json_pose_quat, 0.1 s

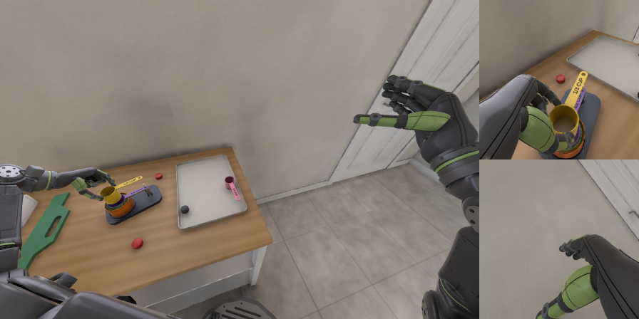R 455 -162 500, 58 81 -2, 76 -54 35, 96, tips 15 -12 123, 21 106 124, 4 106 125, -13 107 122, -28 104 102. L 342 584 135, 4 -51 -86, -100 -7 0, 30, tips 15 -15 124, 14 -75 125, 6 -45 63, -10 -43 56, -21 -40 52. Base. Camera 102 21 620, 72 17 -67, 23 -97 0
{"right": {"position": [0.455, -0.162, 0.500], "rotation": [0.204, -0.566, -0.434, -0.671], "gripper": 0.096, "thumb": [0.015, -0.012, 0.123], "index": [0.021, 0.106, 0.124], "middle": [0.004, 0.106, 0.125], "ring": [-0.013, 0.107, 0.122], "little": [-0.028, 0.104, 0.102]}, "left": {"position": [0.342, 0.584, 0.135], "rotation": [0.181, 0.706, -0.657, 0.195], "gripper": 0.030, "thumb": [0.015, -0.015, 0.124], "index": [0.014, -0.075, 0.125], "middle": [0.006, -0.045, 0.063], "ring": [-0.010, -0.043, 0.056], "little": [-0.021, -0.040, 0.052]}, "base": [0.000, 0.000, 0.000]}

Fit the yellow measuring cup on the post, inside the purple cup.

{"right": {"rotation": [0.205, -0.566, -0.433, -0.671]}, "left": {"position": [0.342, 0.585, 0.125], "rotation": [0.188, 0.701, -0.657, 0.204], "gripper": 0.015, "thumb": [0.015, -0.030, 0.122], "index": [0.017, -0.061, 0.123], "middle": [0.006, -0.044, 0.063], "little": [-0.021, -0.040, 0.053]}}
